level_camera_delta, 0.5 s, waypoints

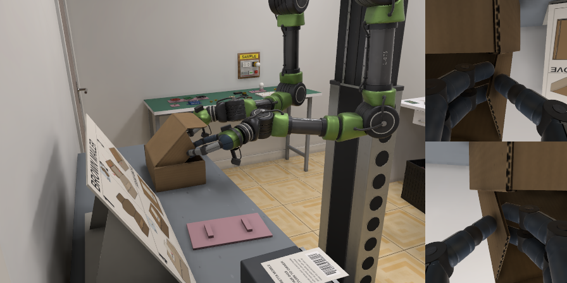R -144 337 1115, -77 26 -58, 62 10 -78, 1, tips 0 -8 145, 12 12 148, -12 9 146. L -73 340 920, -96 28 -6, 3 -11 -99, 0, tips 0 6 145, 12 -11 147, -12 -7 145. Base. Camera 1376, -1 32 95, 100 4 0

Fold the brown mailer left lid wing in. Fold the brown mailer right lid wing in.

R499501499501500499515t500490501i500504499m500506501 L499502501500500499500t500489495i500520489m500505498 B500500500
